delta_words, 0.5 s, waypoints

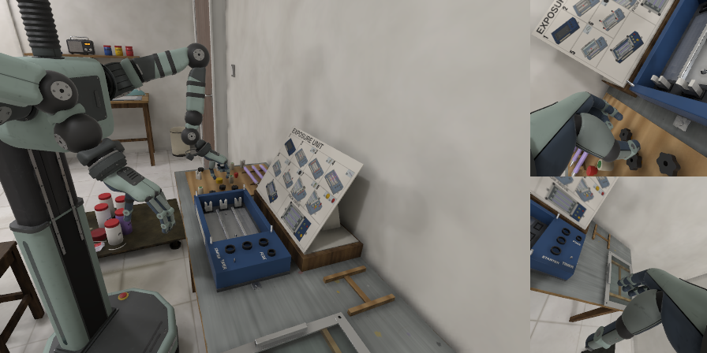R -223 317 464, 0 100 0, 99 0 -16, 81, tips 13 -8 104, 18 87 105, 3 87 105, -11 87 102. L -165 474 1023, 9 100 2, -99 10 -7, 23, tips 13 -14 104, 12 -64 105, 5 -36 62, -8 -34 56. Base. Camera 1376, 2 42 91, 100 -4 0

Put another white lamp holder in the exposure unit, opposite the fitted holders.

R away 1t500500500i500500500m500501500r500500500 L left 81 down 13 away 132 tipnear 2 cw 23 tipright 9 close 1t500500500i500499500m500499499r500500500 B500500500
